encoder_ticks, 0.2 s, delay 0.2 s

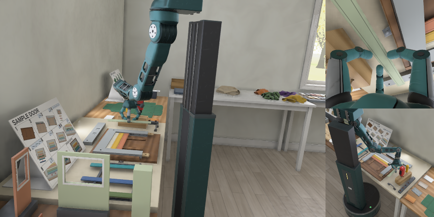R joints 68 21 74 -40 -96 -90, 168 -410 862, -1 0 -100, 95 31 -1, 37, tips 0 -27 136, 24 14 136, -23 13 136. Torso joints 778. Base. Camera 366 1283 1379, -23 -94 -24, -97 22 7
2822,2285,2889,1588,953,1021,37,0,-27,136,24,14,136,-23,13,136,778,0,0,2048

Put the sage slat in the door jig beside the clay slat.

2820,2281,2901,1587,950,1013,34,0,-26,135,21,12,135,-21,12,135,778,0,0,2048
